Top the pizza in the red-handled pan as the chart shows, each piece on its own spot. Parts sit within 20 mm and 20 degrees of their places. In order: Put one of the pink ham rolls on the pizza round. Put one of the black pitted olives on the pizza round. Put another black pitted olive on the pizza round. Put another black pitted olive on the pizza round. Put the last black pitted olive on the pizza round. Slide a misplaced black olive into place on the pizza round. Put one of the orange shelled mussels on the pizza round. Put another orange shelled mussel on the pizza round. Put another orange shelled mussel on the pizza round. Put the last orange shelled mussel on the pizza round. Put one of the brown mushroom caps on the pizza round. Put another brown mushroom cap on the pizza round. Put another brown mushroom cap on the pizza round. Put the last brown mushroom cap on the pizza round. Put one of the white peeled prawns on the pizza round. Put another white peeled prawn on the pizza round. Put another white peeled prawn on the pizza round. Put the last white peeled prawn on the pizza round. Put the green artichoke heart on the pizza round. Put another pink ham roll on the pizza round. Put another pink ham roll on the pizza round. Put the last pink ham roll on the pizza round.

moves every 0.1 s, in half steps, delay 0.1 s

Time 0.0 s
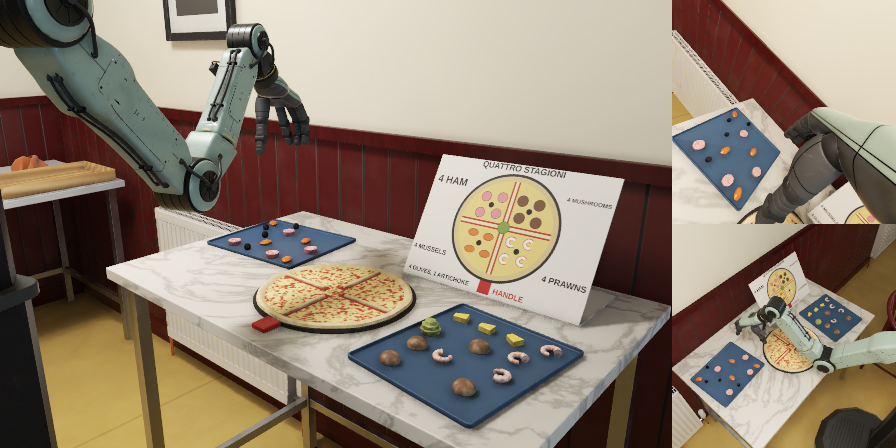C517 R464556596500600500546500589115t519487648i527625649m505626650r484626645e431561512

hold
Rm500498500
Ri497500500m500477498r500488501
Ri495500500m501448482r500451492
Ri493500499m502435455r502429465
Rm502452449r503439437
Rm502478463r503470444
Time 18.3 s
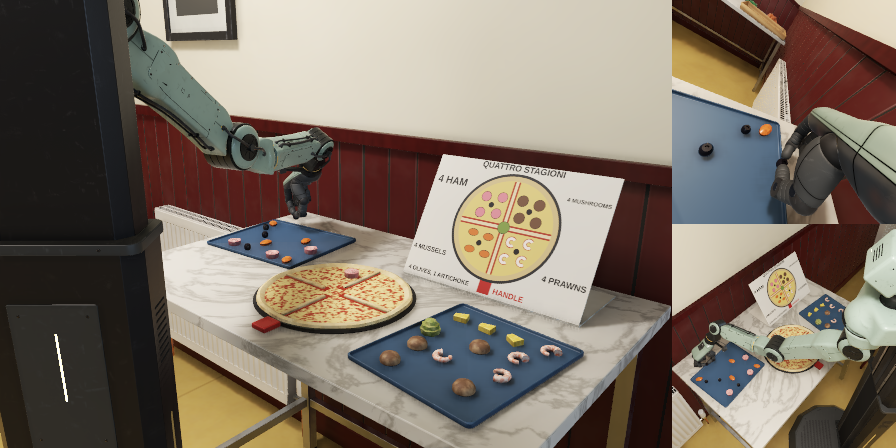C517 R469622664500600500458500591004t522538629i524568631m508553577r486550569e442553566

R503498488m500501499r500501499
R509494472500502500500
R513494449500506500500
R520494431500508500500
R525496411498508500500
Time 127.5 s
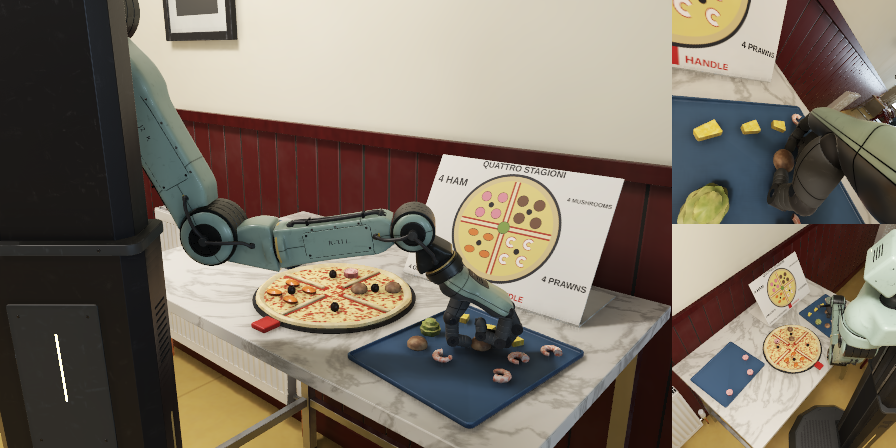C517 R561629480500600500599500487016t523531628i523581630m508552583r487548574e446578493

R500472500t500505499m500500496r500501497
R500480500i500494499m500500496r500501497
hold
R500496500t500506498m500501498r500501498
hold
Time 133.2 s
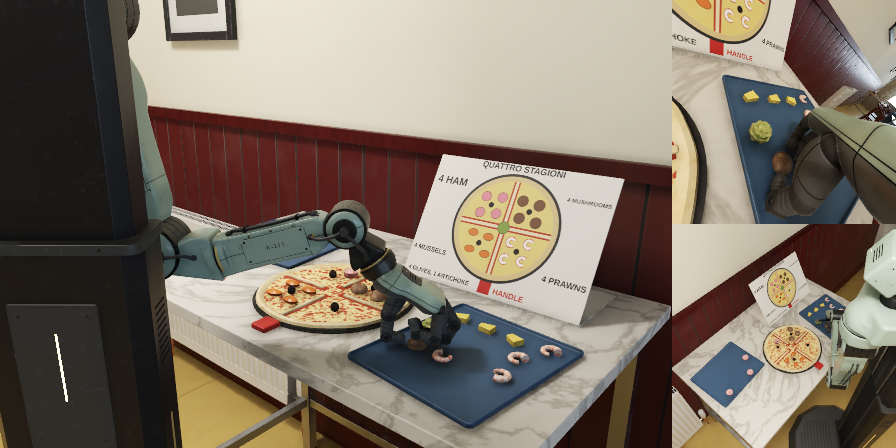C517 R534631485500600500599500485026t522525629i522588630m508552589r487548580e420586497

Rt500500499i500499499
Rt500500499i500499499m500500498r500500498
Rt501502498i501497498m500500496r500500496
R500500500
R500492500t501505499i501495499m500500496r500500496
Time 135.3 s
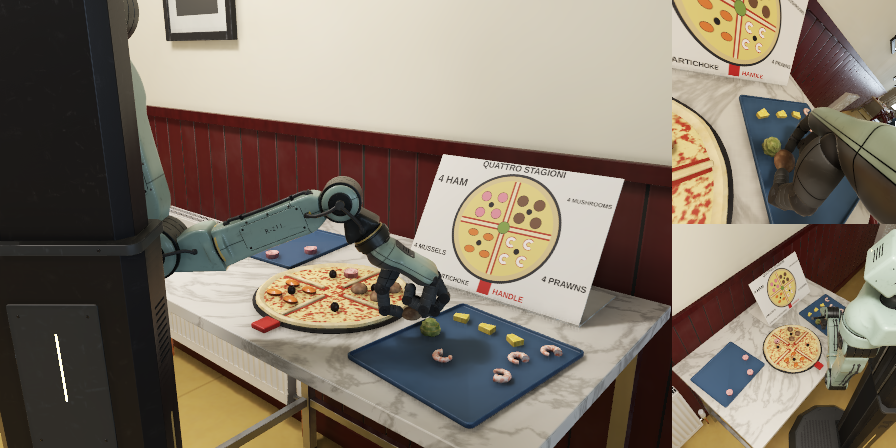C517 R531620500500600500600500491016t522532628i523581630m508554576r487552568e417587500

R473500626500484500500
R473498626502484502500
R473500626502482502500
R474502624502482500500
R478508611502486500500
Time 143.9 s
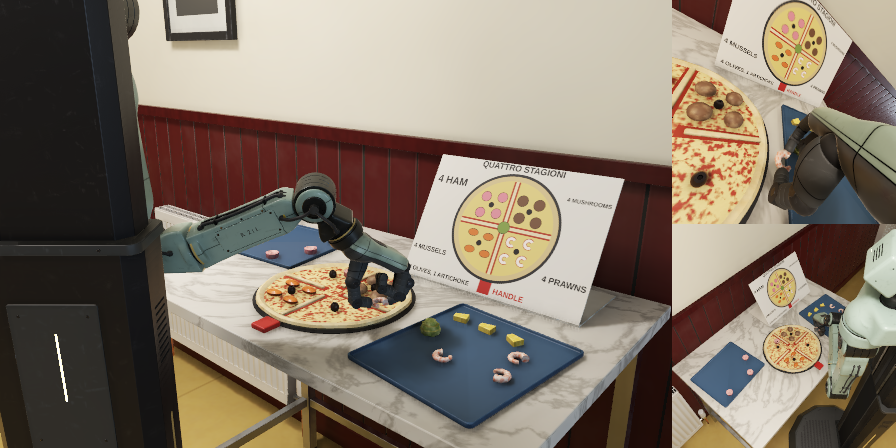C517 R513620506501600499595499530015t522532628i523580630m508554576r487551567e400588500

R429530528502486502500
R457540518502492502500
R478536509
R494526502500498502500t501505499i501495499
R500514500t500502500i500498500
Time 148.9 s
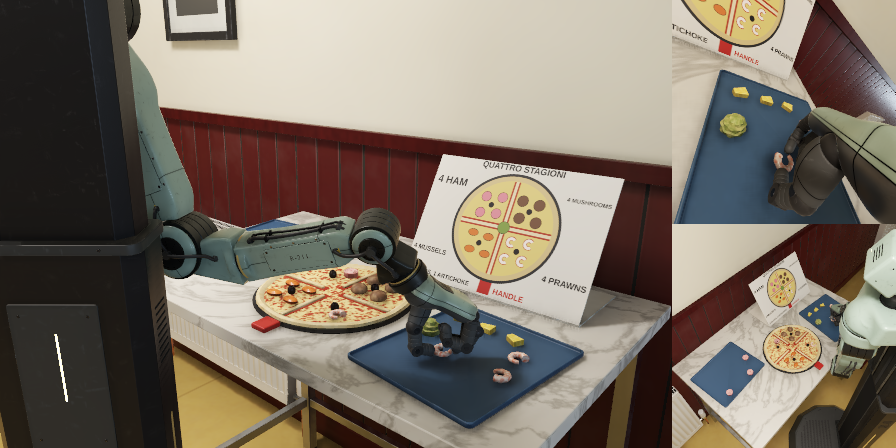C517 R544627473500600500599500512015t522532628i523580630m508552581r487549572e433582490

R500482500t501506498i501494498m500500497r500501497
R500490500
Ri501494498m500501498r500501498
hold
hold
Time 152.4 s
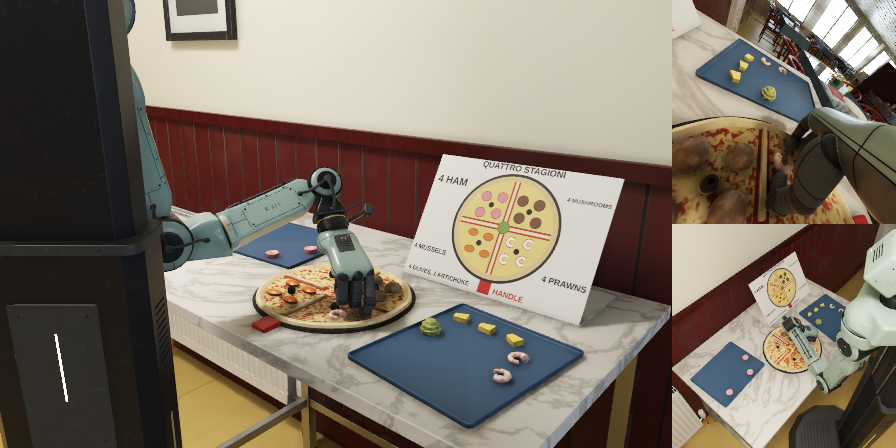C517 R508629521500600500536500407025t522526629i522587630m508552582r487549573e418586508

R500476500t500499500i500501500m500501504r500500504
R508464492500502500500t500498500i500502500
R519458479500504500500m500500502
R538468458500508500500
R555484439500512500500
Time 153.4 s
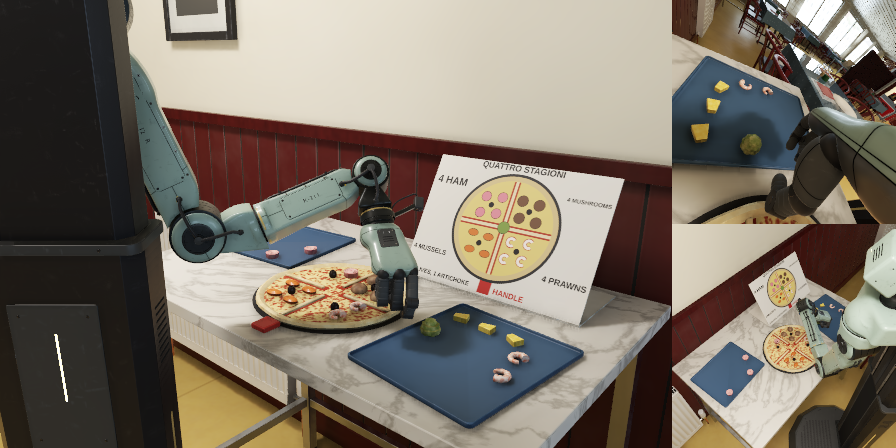C517 R531620494500600501519501402028t522524629i522589630m508552590r487548579e441580507

R583500407498518498500
R579502412498516498500
R576506416498516498500
R566510424498514498500
R557514435500512498500
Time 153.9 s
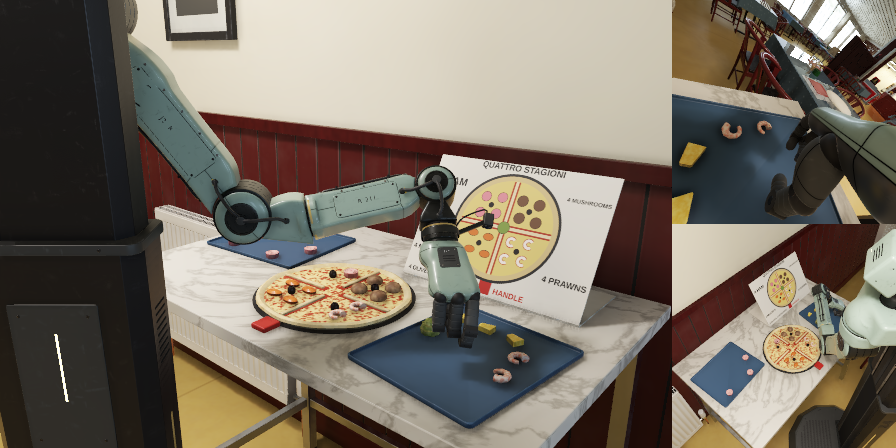C517 R551621472499600500504500400028t522524629i522589630m508552590r487548579e460570501

R547518445500512498500
R536514460498508498500
R523510477498504498500
R511506489
R502504498
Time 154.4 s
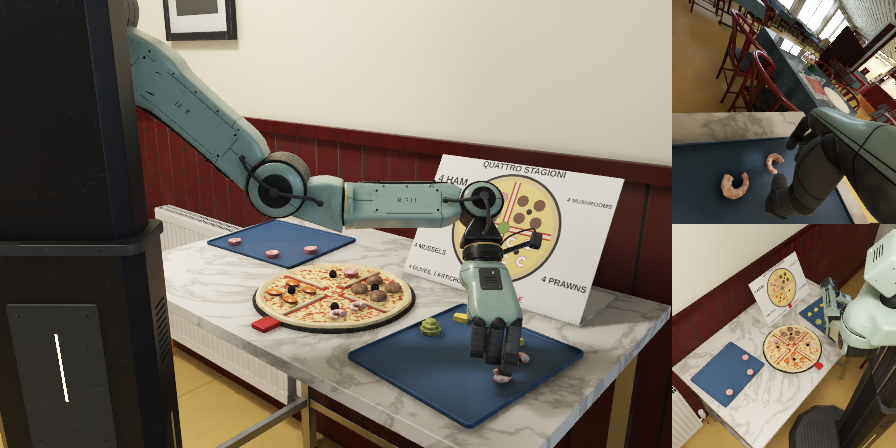C517 R563625458499600500495500400028t522524629i522589630m508552590r487548579e476557495

hold
hold
hold
R500508500
R500516500
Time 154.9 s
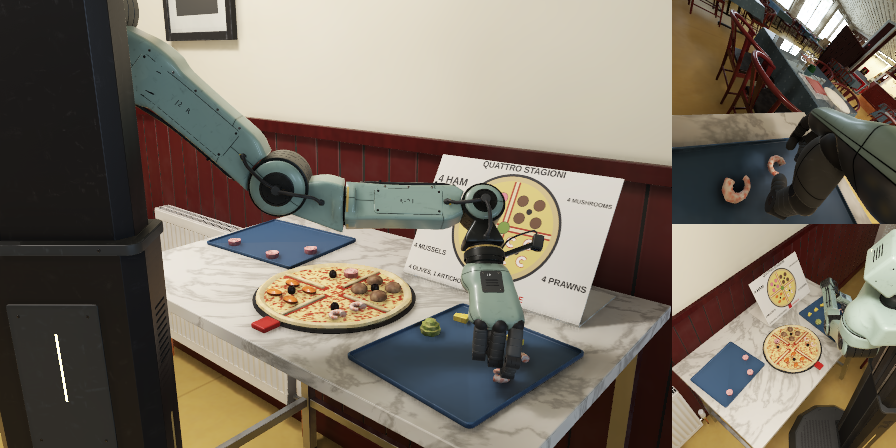C517 R563625458500600500495500400028t522524629i522589630m508552590r487548579e475557495

R498522500
R498524500t500502500i500498500
R500520500t500506500i501495500
R500512500t500509500i501492500
Rt500511500i501490500
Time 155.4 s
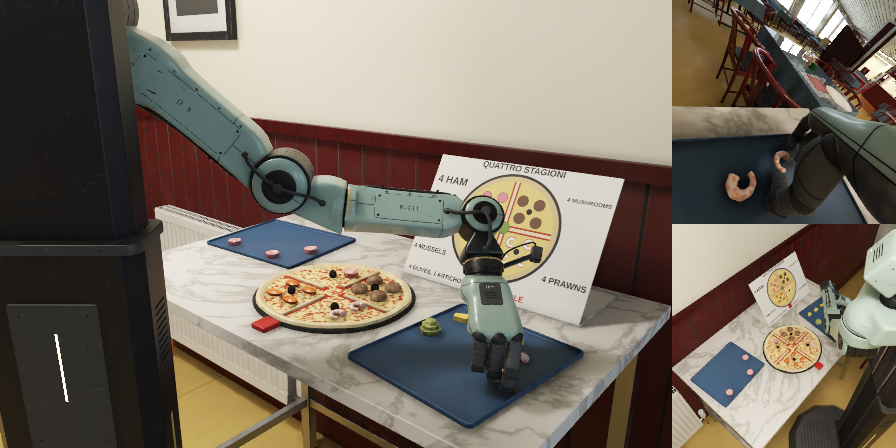C517 R563631458500600500495500400023t522527629i523586630m508552590r487548579e477556495

Rt500500499i500499499m500500499
Rt500500499i500499499m500500497r500500497
Rt500502498i500497498m500499496r500500496
Rm500500496
Rt501505499i501495499m500500496r500500497
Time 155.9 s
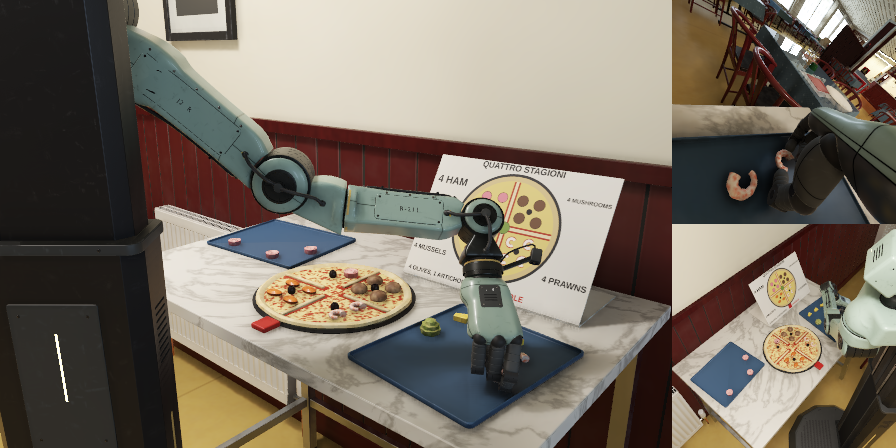C517 R563632458500600500495500400016t522531628i523581630m508552587r487548576e477556495

R500492500t501505499i501495499m500500496r500500497
R500482500m500500496r500500497
R500472500t500506499i500495499m500500496r500501497
R498468500t500506498m500500496r500501497
R500472500m500500496r500501497
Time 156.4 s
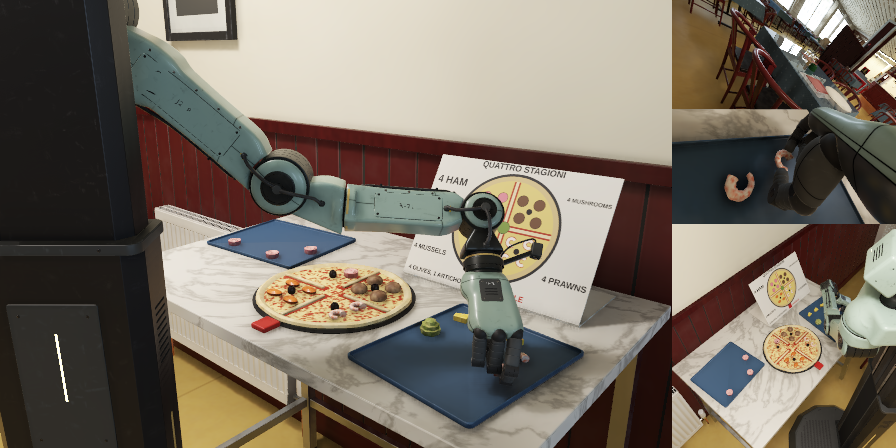C517 R563628458500600500495500400015t523532629i523580630m508552581r487549572e476557495

R500480500
Ri501494498m500501498r500501498
hold
hold
R500498500m500501499r499501499
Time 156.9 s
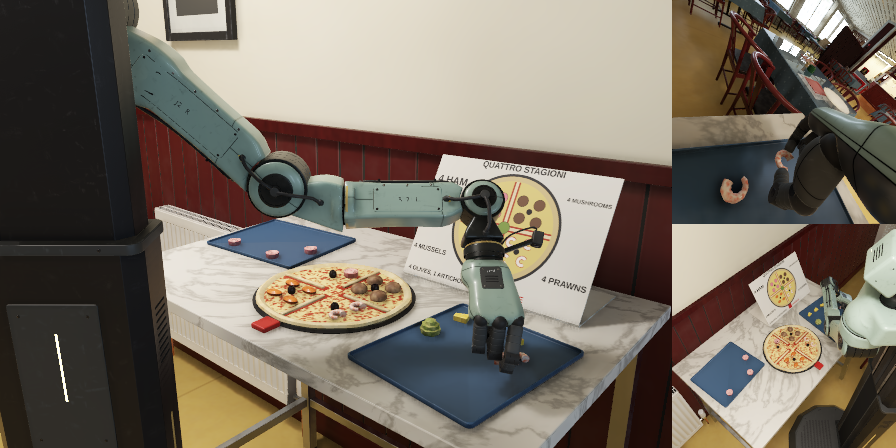C517 R563624458500600500495500400015t522532628i523580630m508553577r487550569e475557495

R498498502
R494494506500494500500
R487492513500486500500
R475490519500476500500
R467488526500468500500
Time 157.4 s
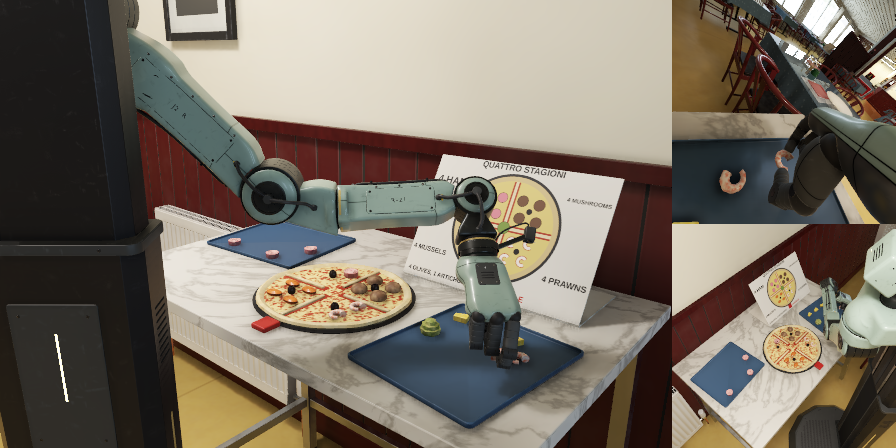C517 R561622460500600500502500400016t522532629i523580630m508554576r486551568e472561496

R462488530500464500500
R456492534500458500500
R452498539500452500500
R446500545500446500500
R439500551500440500500
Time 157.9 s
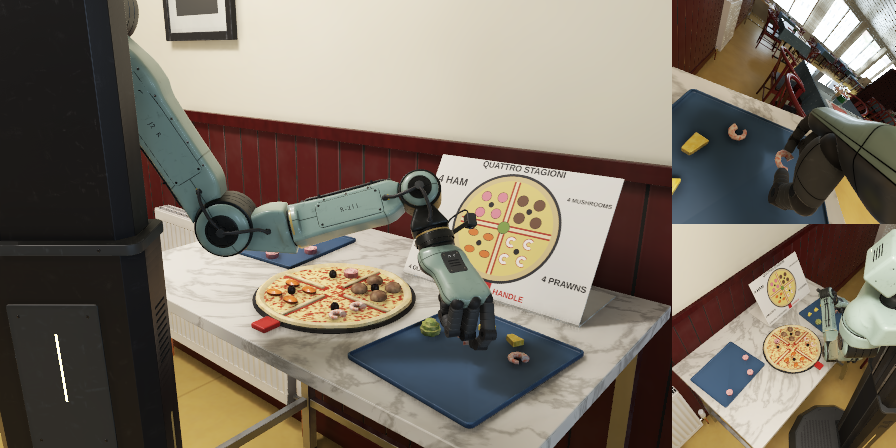C517 R550620470500600500541500409016t522532628i523580630m508554576r486551568e451576498

R435502554502436500500
R435502554502434502500
R435502552500434502500
R435502552502436500500
R435502554502436500500
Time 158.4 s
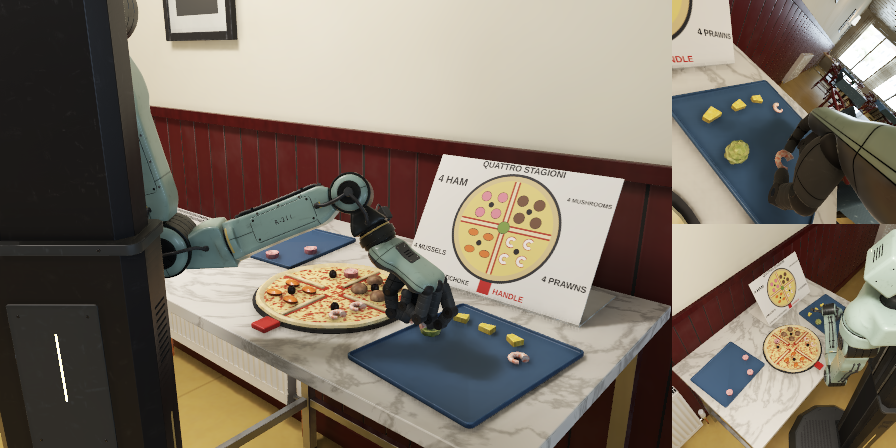C517 R532620484500600499586500449016t522532628i523580630m508554576r486551568e423586499

R435500554502434500500
R437500553502434502500
R437502553502436502500
R437502553502434502500
R435502554502434502500
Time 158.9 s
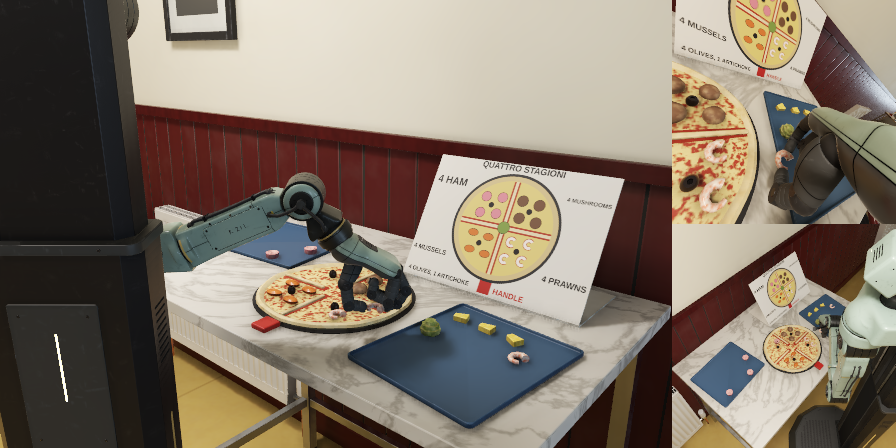C517 R514620499500600499600500509016t522532628i523580630m508554576r486551568e404588500

R435502554502434502500
R435502554502434502500
R437502553504436502500
R439502551504438502500
R448506543502446502500
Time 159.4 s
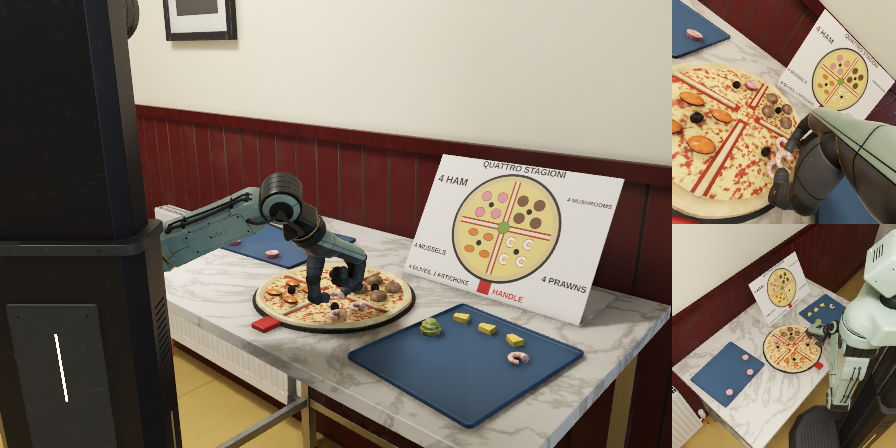C517 R495620515501600499572500569016t522532628i523580630m508554576r486551568e394587501

R460512534502458504500
R473526523502472504500
R487538511502486502500
R496538504
R500526502t501505499
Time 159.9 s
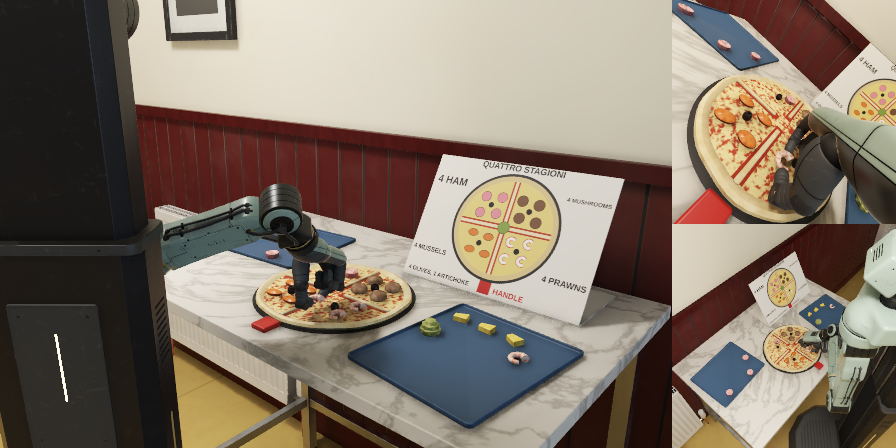C517 R488626520500600500555500584016t522532628i523580630m508554576r486551568e392587501

R500516500t500502499i500497499
R500508500500500500500t500500499i500500501
Rt500499500i500501500
hold
Rt500498500i500501499
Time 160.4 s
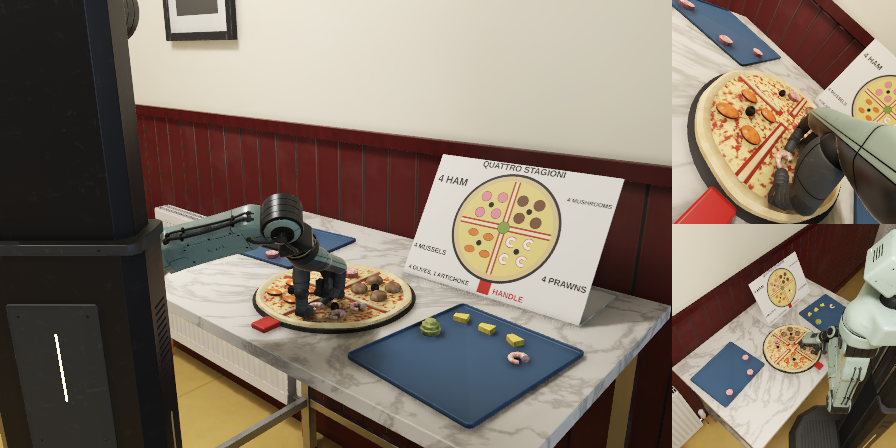C517 R488629520500600500555500584018t522531629i523582631m508554576r486551568e392587501

Rt500498500i500501500
Rt500494501i499505500m500500501r500499501
Rt500495500m500499506r500498506
Rt500497500m500499507r501497508
R500498500i500501500m500500507r501498508
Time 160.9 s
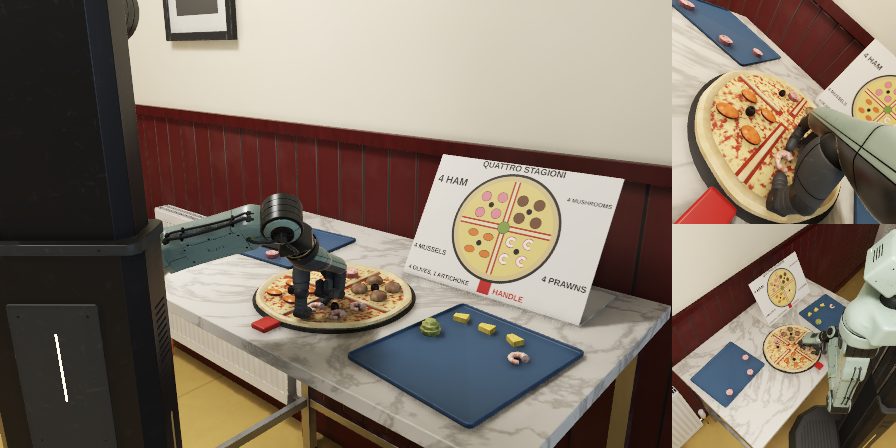C517 R488629520500600500555500584025t522525629i522586631m508553579r486550571e392587501

R500488500t500501500m500500507r501499506
R502476498t500499500i500501500m500500506r500500504
R512464493500504500500t500498500i500502500m500499505
R523458487500508500500
R549470471500516500500
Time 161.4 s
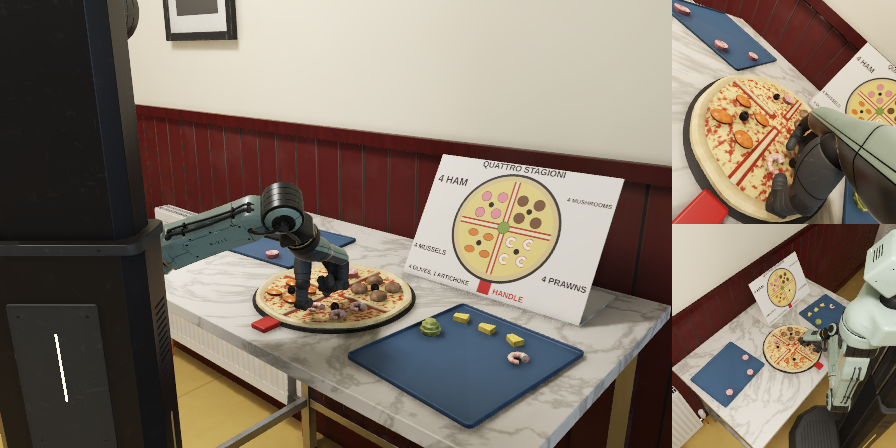C517 R491622519500600500557500582027t522524629i522588631m508552589r487548579e395588501

R574484456500526500500
R595494445500532502500
R607498438500536500500
R613500436498540498500
R613500436498540498500
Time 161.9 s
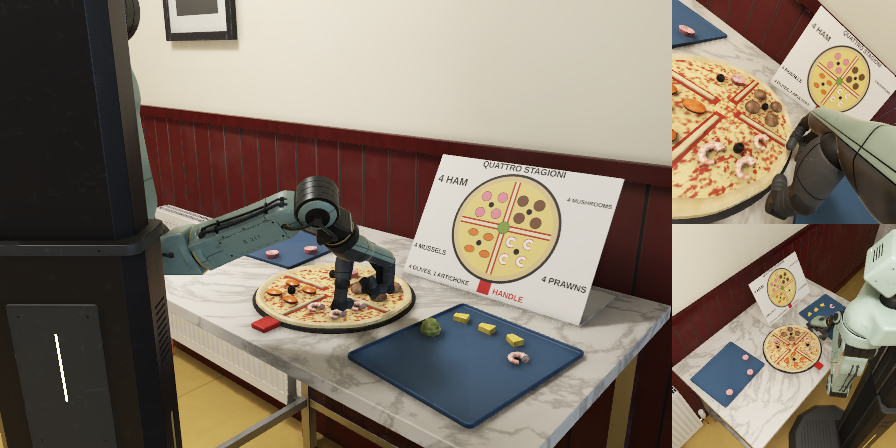C517 R514620506499600501577500564028t522524629i522589631m508552589r487548579e411587498

R611498436498538498500
R611500434498540498500
R613500434500540498500
R613500436500540498500
R613502436498540496500
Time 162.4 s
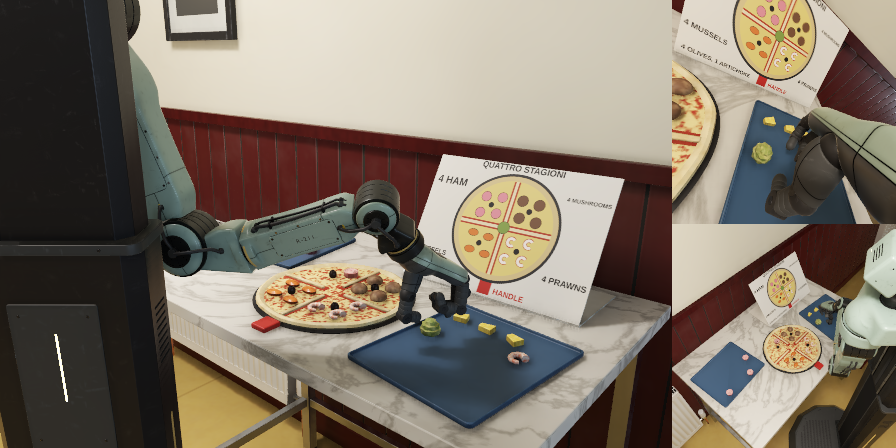C517 R545620488499600501595501531028t522524629i522589631m508552589r487548579e434583492

R611508436496538496500
R601514443498534498500
R588520451498530496500
R562518465498524496500
R537512480498514496500
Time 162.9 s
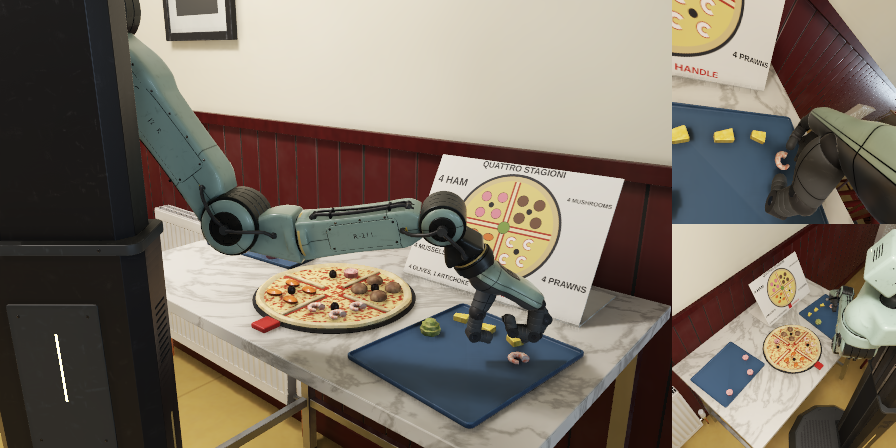C517 R573624471499600501600501498028t522524629i522589631m508552589r487548579e460569486

R518508491498506496500
R504506498498502498500
hold
hold
hold
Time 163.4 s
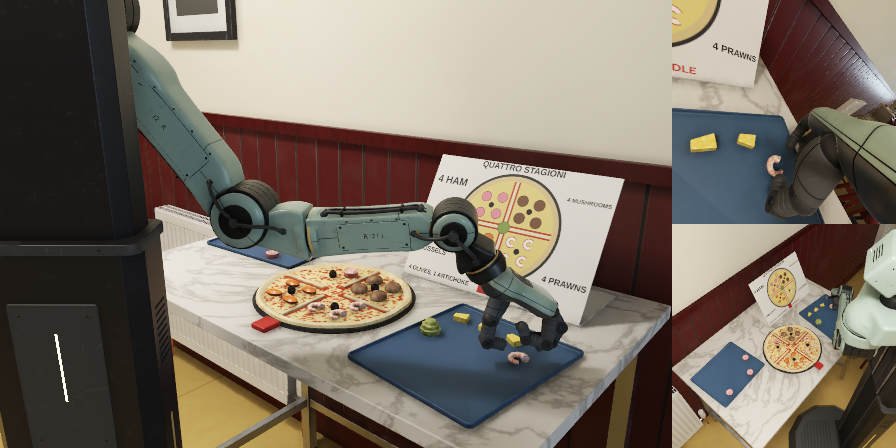C517 R575625470500600500600500495028t522524629i522589631m508552589r487548579e461568486

R498510502
R496518502
R498524500
R500524500t500502500i500498500
R500520500t500506500i500494500
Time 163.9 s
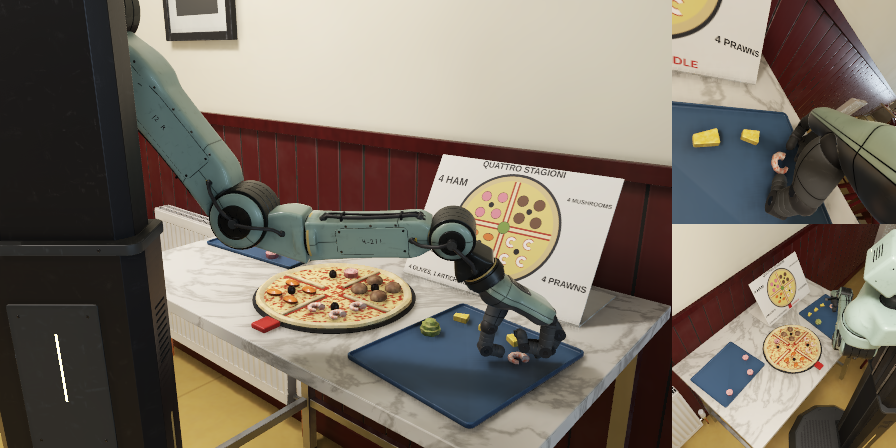C517 R575630470500600500600500495027t522524629i522589631m508552589r487548579e461568486

R500512500t500509500i501491500
R498506500t500511500
Ri500495500
Rt500496499i500499499
Rt501497498i501496498m500500498r500500498
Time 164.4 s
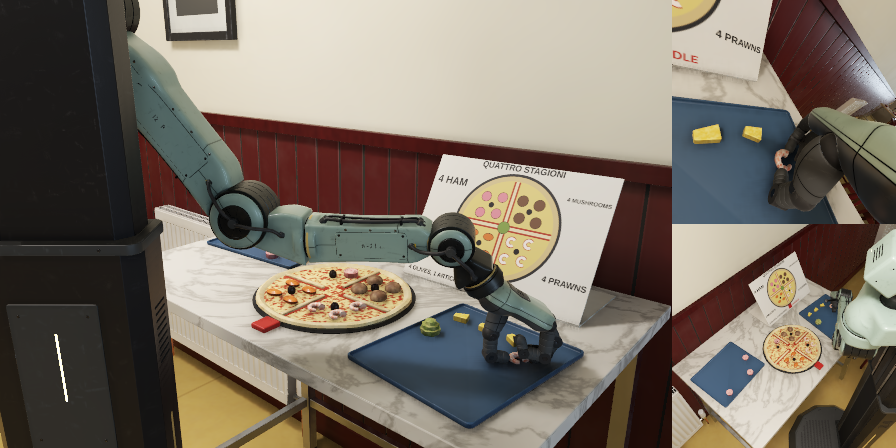C517 R575631470500600500600500495016t522532630i523582631m508552589r487548579e461568486

Rt501500498i501494498m500500496r500500496
R500500500i501496499
R500492500t500506499i500495499m500500496r500500496
R500482500m500500496r500500497
R500472500t500505499i501494499m500500496r500500497
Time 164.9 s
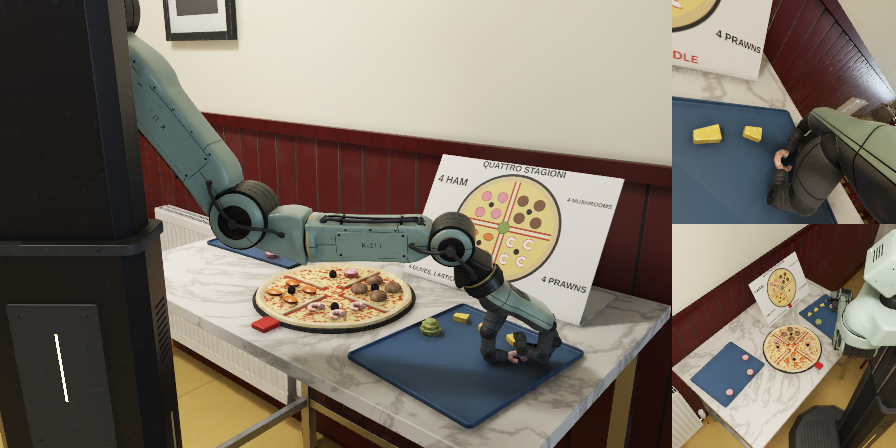C517 R575631470500600500600500495016t523530628i523580630m508552584r487548575e461568486

R500468500m500500496r500501497
R500472500m500500496r500501497
R500480500
Rt500505498m500500497r500501497
R500496500
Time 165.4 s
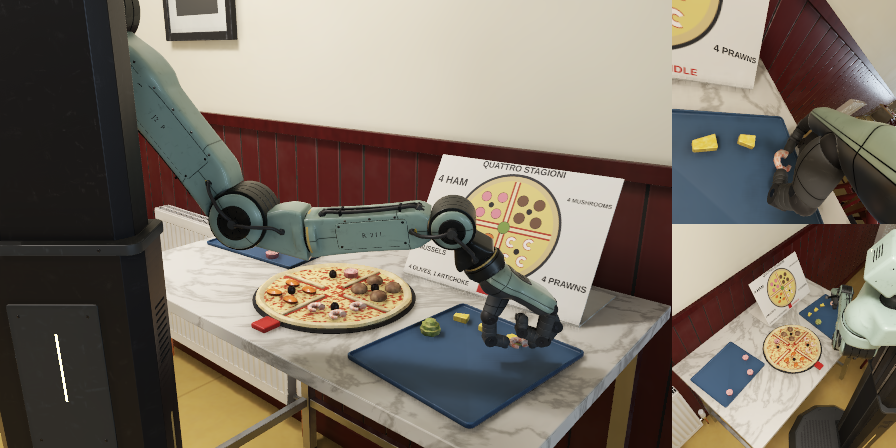C517 R575624470500600500600500495016t523531629i523580630m508552579r487549570e461568486

Rm500501498r500501498
hold
R498500502m500502499r500502499
R488496509
R475492517
R454486534500496500500
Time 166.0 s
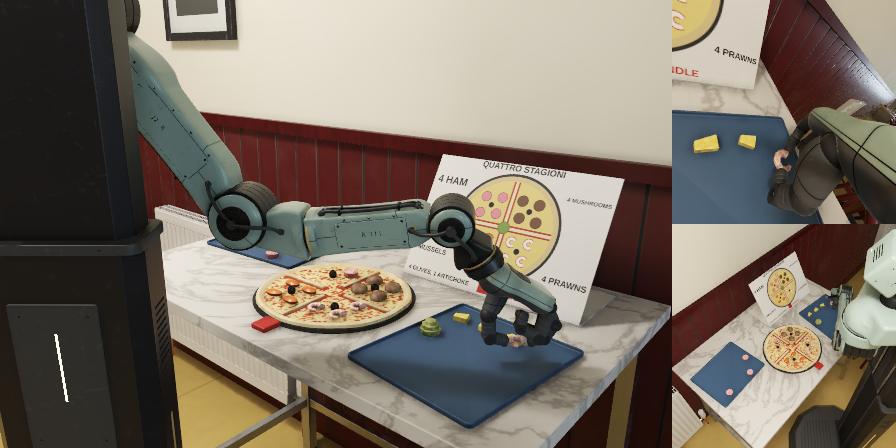C517 R574624471500600500600500495017t523531629i523580631m508554576r487552567e460569487

R433484552500494500500
R415488565500494500500
R404494573500494502500
R400500577500494502500
R400502577500494502500
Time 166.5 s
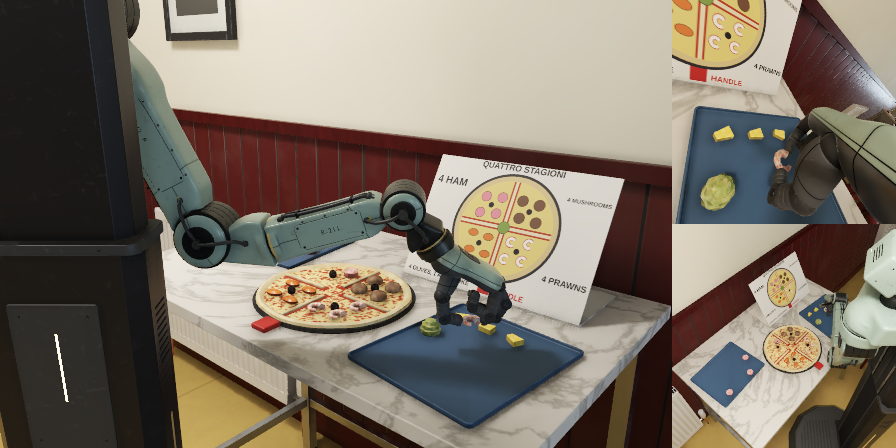C517 R555620486501600500600499499017t523531629i523580631m508554576r487552567e441580494

R398502576500492502500
R398502578500492502500
R400502577502494502500
R400502577502494504500
R400502577500492504500
